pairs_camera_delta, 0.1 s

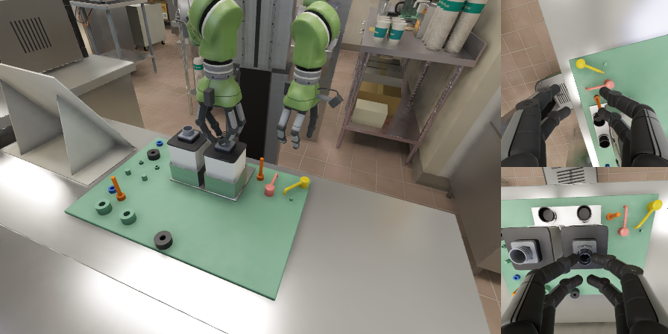R -71 -74 611, -4 76 65, 93 27 -26, 17, tips 18 -15 146, 18 17 147, -18 11 145, -18 -11 145. L 119 -81 663, -4 77 64, -60 50 -63, 59, tips 18 29 147, 18 -46 152, -18 -30 147, -18 30 146. Base. Camera 1353, 4 -76 -64

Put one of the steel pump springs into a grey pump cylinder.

R: position x=+0 y=+0 z=+0 grip=+2 thumb thumb_x=+0 thumb_y=-1 thumb_z=+0 index index_x=+0 index_y=+2 index_z=+0 middle middle_x=+0 middle_y=+3 middle_z=+1 ring ring_x=+0 ring_y=-3 ring_z=+1 | L: position x=+0 y=+0 z=+0 grip=-1 thumb thumb_x=+0 thumb_y=+0 thumb_z=-1 index index_x=+0 index_y=+0 index_z=+0 middle middle_x=+0 middle_y=+0 middle_z=+0 ring ring_x=+0 ring_y=-1 ring_z=+0 | base forward=+0 left=+0 turn_left=+0.0
